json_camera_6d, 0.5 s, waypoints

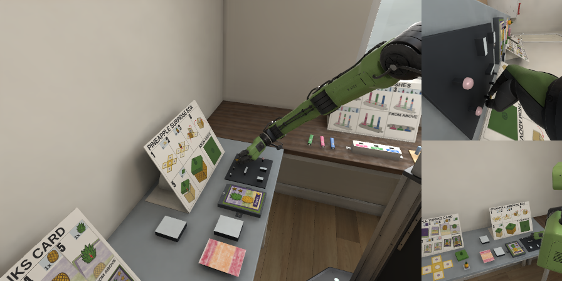R 130 91 1172, -75 39 54, -34 48 -81, 3, tips 15 33 124, 16 57 126, 6 44 69, -10 40 61. Camera 728, -2 -85 -53
{"arm": {"position": [0.130, 0.091, 1.172], "rotation": [0.572, 0.789, 0.226, -0.335, 0.476, -0.813], "gripper": 0.003, "thumb": [0.015, 0.033, 0.124], "index": [0.016, 0.057, 0.126], "middle": [0.006, 0.044, 0.069], "ring": [-0.010, 0.040, 0.061]}}

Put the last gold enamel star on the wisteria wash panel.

{"arm": {"position": [0.129, 0.065, 1.156], "rotation": [0.572, 0.788, 0.226, -0.333, 0.476, -0.814], "gripper": 0.000, "thumb": [0.015, 0.039, 0.123], "index": [0.017, 0.052, 0.124], "middle": [0.006, 0.044, 0.066], "ring": [-0.010, 0.041, 0.060]}}
